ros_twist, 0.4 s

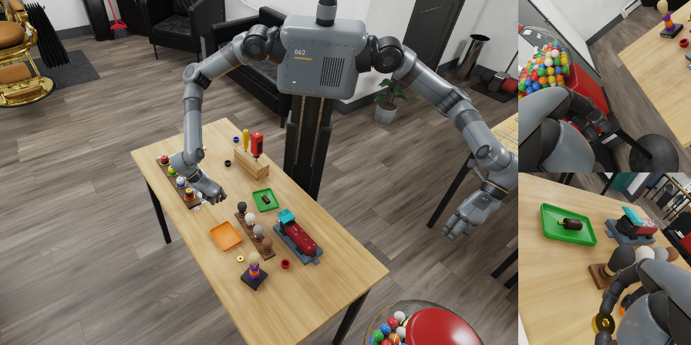R 377 -343 58, -1 0 -100, 20 98 0, 9, tips 17 28 107, 25 62 109, 6 45 65, -13 42 58. L 518 470 284, 0 0 -100, -77 64 0, 58, tips 17 -10 124, 27 -84 125, 6 -85 125, -13 -40 66. Base. Camera 1205 -7 1064, -71 -13 -69, -19 98 1

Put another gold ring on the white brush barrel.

right_twist: {linear: {x: -0.093, y: -0.182, z: 0.098}, angular: {x: -0.02, y: 0.00, z: -0.90}}
right_gripper: {position: 0.006}
right_thumb: {thumb_x: 0.000, thumb_y: 0.000, thumb_z: 0.000}
right_index: {index_x: 0.000, index_y: 0.000, index_z: 0.000}
right_middle: {middle_x: 0.000, middle_y: 0.000, middle_z: 0.000}
right_ring: {ring_x: 0.000, ring_y: 0.000, ring_z: 0.000}
left_twist: {linear: {x: 0.000, y: 0.000, z: 0.000}, angular: {x: 0.00, y: 0.00, z: 0.00}}
left_gripper: {position: 0.058}
left_thumb: {thumb_x: 0.000, thumb_y: 0.000, thumb_z: 0.000}
left_index: {index_x: 0.000, index_y: 0.000, index_z: 0.000}
left_middle: {middle_x: 0.000, middle_y: 0.000, middle_z: 0.000}
left_ring: {ring_x: 0.000, ring_y: 0.000, ring_z: 0.000}
cmd_vel: {linear: {x: 0.000, y: 0.000}, angular: {z: 0.000}}
